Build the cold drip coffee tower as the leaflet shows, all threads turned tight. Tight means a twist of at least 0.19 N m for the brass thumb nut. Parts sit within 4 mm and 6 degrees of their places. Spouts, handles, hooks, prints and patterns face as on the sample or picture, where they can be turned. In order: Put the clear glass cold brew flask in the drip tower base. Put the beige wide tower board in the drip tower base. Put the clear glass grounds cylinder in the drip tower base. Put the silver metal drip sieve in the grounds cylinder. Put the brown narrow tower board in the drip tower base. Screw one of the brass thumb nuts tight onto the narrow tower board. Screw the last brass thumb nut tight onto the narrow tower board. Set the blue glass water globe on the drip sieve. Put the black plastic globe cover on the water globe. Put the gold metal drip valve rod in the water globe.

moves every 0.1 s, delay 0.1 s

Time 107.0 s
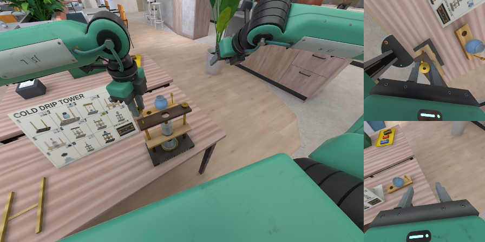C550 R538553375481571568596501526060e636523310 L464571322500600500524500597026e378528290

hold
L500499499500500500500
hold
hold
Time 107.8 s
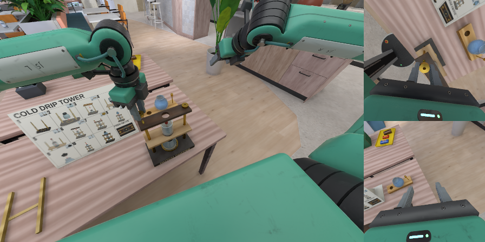C550 R538553375481571568596501527060e637524310 L465575321500600499523501597026e378529290

L500510497
L500510499
L500510499
L500509498
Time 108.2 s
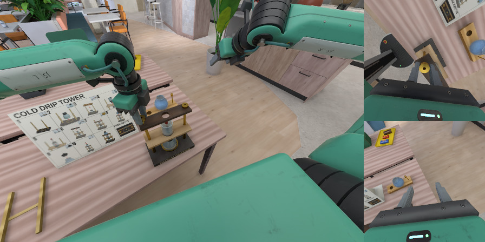C550 R538553375481571568596501527060e637524310 L465580321500600500523500597026e378532290

L499505498
hold
hold
hold
L500502499500522500505
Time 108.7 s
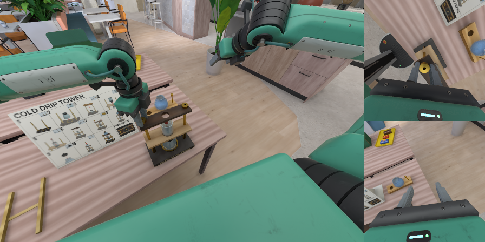C550 R538553375481571568596501526060e637524310 L465582321500600500523500597026e378533291

L500502499500544500500
L500502499500552499500
L500502499500553499500
L500502499500554500500
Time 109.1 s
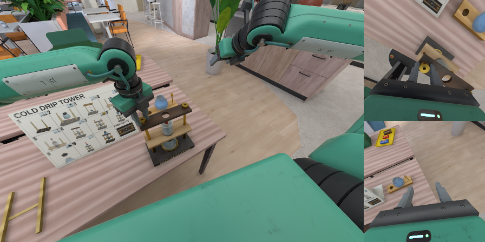C550 R538553375481571568596501527060e637524310 L465582321500600500567500574027e378536292

L500502499500554500500
L500502499500554500500
L500502499500554500500
L500502499499554500500
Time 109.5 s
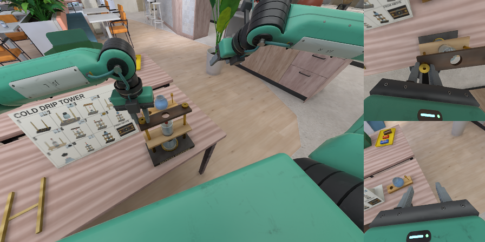C550 R538553375481571568596501527060e637524310 L465582321500600500600500506027e378541293

L500502499499554500500
L500502499500554499500e499495498
L500502499500554499500
L500502499500554500500e500500500
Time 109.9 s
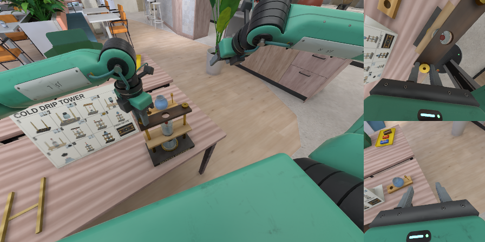C550 R538553375481571568596501526060e637524310 L465582321500600500575500434027e378542293

L500502499500554500500
L500502499500554500500
L500502498499554500500e501497500
L500502498499554500500e500493499
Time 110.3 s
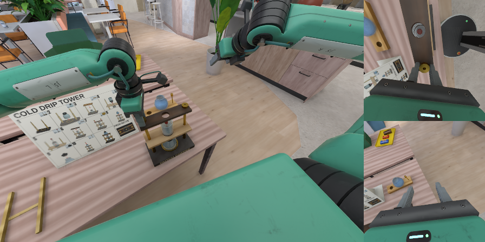C550 R538553375481571568596501526060e637524310 L465582321500600500506500400027e378543293

L500502498500554500500
L500502498500554500500
L500502498499554500500e502506502
L500502498499554500500e501492499
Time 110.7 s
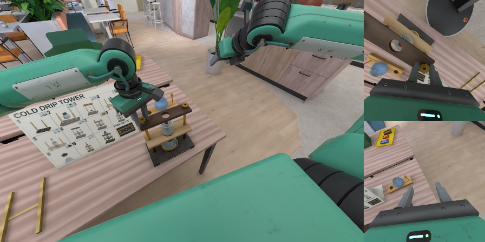C550 R538553375481571568596501526060e637524310 L465582321500600500434500425027e378543293

L500502498499554500500
L500502498499554500500
L500502498499554500500e501508502
L500502498500554500500
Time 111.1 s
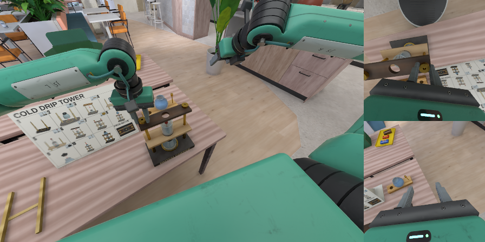C550 R538553375481571568596501527060e637524310 L465582321500600500400500494027e378542293

L500502498500553500500
L500502498500554500500
L500502498500551500500
L500502498499532500500
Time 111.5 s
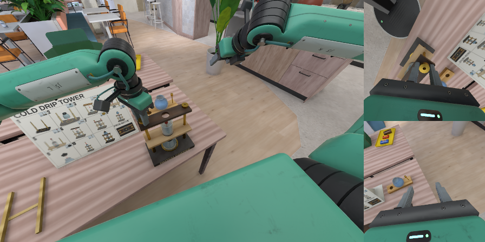C550 R538552375481571568596501527060e637523310 L465582321500600501425499566027e379545294

L500502498500512500500
L500502498500503500500
hold
L500502498500497500510
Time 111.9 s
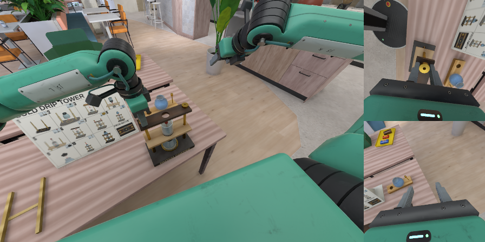C550 R538553375481571568596501527060e637523310 L465582321500600501446499584027e379547294

L500502498500478500500
L500501499500458500500e499482497
L499499499500449500500e497472494
L499498498500447500500
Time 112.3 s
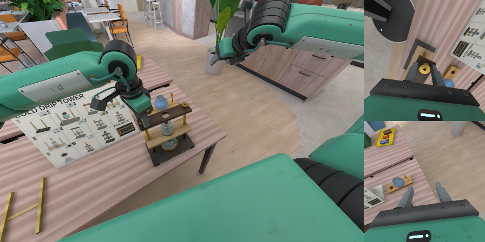C550 R538553375481571568596501526060e637523310 L466583321500600500423500564037e379544293

L499498498500446500500
L499499499501446500500e499488497
L499499499501447500500
L500499499500447500500
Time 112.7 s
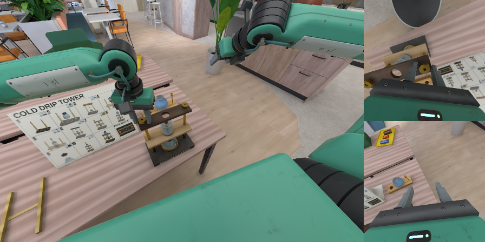C550 R538552375481571568596501526060e637523310 L465582321499600500401499490037e378536292

L500499499500446499500
L499499499501446500500e500489497
L499499498501446500500
L500499498501446500500
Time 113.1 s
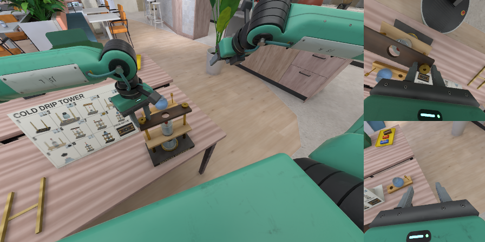C550 R538553375481571568596501526060e637523310 L465582321499600500437499422037e378532290

L499499499500447500500e500487496
L499499499500446500500
L499499499501447500500e501496499
L500499498501447500500
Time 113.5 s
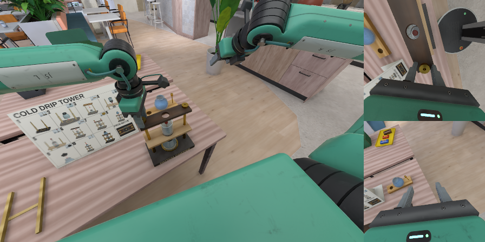C550 R538553375481571568596501526060e637523310 L465582321499600499511499401037e379526289

L499499499500446499500
L499499499500447499500
L499499499501446500500
L500499498501446501500e503484496
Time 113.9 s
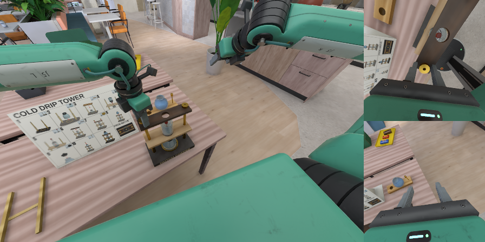C550 R538553375481571568596501527060e637523310 L465582321501600499578499438037e378524288

L500499498500446500500
L500499499500447500500
L499499499500446500500e504484495
L499499499500446500500
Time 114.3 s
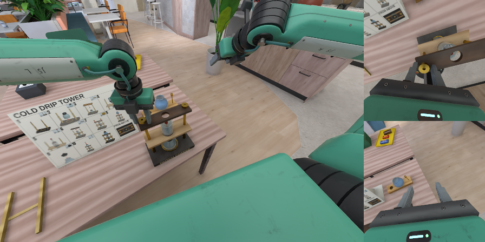C550 R538553375481571568596501526060e637523310 L465582321500600500599500512037e380517286

L499499499501447500500
L500499499501447500500
L500499498500446500500e510476493
L499499498500450500495
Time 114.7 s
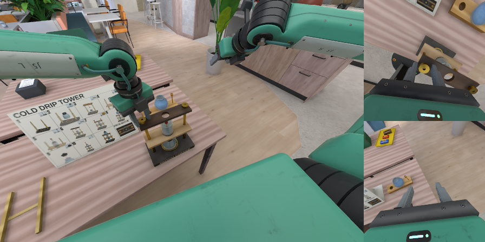C550 R538552375481571568596501526060e637523310 L465582321500600500561500579037e382510284

L499499499500469500500
L499500499500491500495
L499499499500501500500
L499499499500506500495
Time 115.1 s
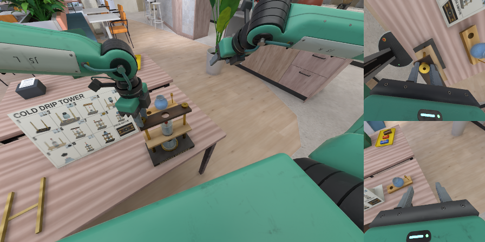C550 R538553375481571568596501527060e636523310 L465582321500600500518500598027e384504282

L499499499500522500500e498505502
L499499499500539500500
L499499499500549500500
L499499499500553500500
